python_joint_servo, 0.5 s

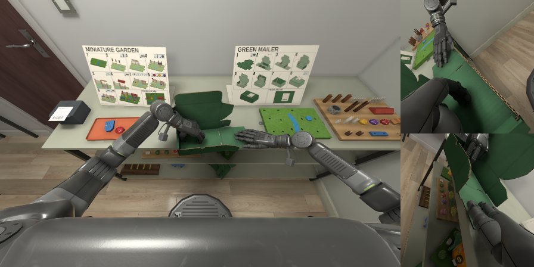R joints 10 60 -31 99 98 -43 -60, 389 -270 764, 10 16 -98, 46 87 19, 34, tips 56 104 74, 26 147 93, 3 158 95, -19 148 94, -40 122 85. L joints 37 24 -44 98 68 -80 -45, 404 40 817, 0 0 -100, 3 100 0, 56, tips 14 -12 124, 24 -83 125, 6 -82 125, -10 -40 61, -21 -40 55. Torso joints 304. Base. Head 0 55. Camera 77 -1 1382, 55 0 -84, 0 -100 0
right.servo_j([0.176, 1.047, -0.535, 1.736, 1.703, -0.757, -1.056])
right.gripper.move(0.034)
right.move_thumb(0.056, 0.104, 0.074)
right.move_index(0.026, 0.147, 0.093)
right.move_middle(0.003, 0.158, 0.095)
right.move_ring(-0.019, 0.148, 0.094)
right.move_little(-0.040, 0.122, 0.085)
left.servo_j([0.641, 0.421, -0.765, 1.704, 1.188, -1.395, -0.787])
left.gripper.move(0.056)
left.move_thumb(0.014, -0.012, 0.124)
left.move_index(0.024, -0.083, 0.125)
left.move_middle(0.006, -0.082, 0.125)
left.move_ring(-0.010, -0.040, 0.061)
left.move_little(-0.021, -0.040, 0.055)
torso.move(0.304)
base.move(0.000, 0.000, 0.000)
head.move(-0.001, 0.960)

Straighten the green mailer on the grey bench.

right.servo_j([0.069, 1.129, -0.542, 1.860, 1.592, -0.617, -0.872])
right.gripper.move(0.018)
right.move_thumb(0.056, 0.104, 0.075)
right.move_index(0.027, 0.140, 0.101)
right.move_middle(0.005, 0.149, 0.108)
right.move_ring(-0.017, 0.141, 0.101)
right.move_little(-0.040, 0.122, 0.086)
left.servo_j([0.634, 0.421, -0.767, 1.697, 1.185, -1.388, -0.794])
left.gripper.move(0.060)
left.move_thumb(0.015, -0.010, 0.124)
left.move_index(0.024, -0.085, 0.125)
left.move_middle(0.006, -0.084, 0.125)
left.move_ring(-0.010, -0.041, 0.063)
left.move_little(-0.021, -0.040, 0.056)
